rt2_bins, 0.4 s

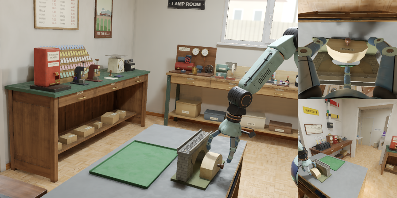R 403 246 116, 15 -3 -99, 56 83 5, 115, tips 0 -66 147, 57 32 146, -57 33 147. Base. Camera 307 1547 615, 32 -92 -22, -94 -34 6

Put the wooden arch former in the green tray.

0 137 127 127 132 130 113 49 128 128 128 128 128 128 128 128 128 128 128 128
